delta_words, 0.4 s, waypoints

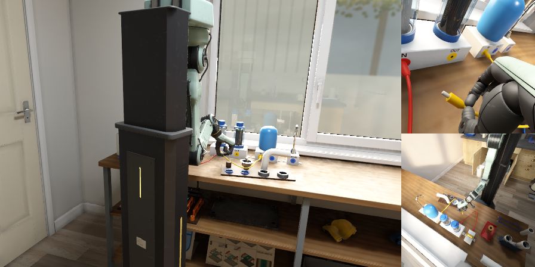R 159 492 1508, -2 99 11, 95 -1 31, 0, tips 22 46 130, 25 63 131, 9 54 77, -14 51 68. Base. Camera 542, 1 23 97, 100 -4 0

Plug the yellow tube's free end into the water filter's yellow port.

R right 22 down 25 away 28 tipaway 13 cw 14 tipleft 3 open 1t505528480i506474479m500500500r500500499 B500500500
